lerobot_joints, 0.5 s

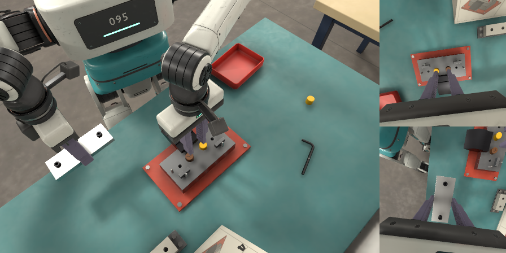R joints 126 48 -102 110 -62 96 -44, 392 -207 116, 0 0 -100, 96 26 0, 56. L joints 125 10 -115 77 -53 83 -108, 489 40 92, 0 0 -100, 27 -96 0, 30. Torso joints 261. Base. Camera 750 -60 655, -47 17 -87, 43 90 -6
{"right_j1.pos": 126.0, "right_j2.pos": 47.9, "right_j3.pos": -101.8, "right_j4.pos": 109.8, "right_j5.pos": -62.4, "right_j6.pos": 96.4, "right_j7.pos": -44.3, "right_grip.pos": 44, "left_j1.pos": 124.9, "left_j2.pos": 10.4, "left_j3.pos": -115.2, "left_j4.pos": 76.7, "left_j5.pos": -52.6, "left_j6.pos": 83.0, "left_j7.pos": -107.9, "left_grip.pos": 23, "t1.pos": 260.6, "forward.pos": 0.0, "left.pos": 0.0, "turn_left.pos": 0.0}

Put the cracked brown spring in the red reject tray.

{"right_j1.pos": 126.2, "right_j2.pos": 47.8, "right_j3.pos": -101.7, "right_j4.pos": 109.6, "right_j5.pos": -62.2, "right_j6.pos": 96.6, "right_j7.pos": -44.3, "right_grip.pos": 36, "left_j1.pos": 121.3, "left_j2.pos": 7.3, "left_j3.pos": -115.8, "left_j4.pos": 75.3, "left_j5.pos": -54.4, "left_j6.pos": 79.9, "left_j7.pos": -106.5, "left_grip.pos": 23, "t1.pos": 260.8, "forward.pos": 0.2, "left.pos": 0.0, "turn_left.pos": 0.0}
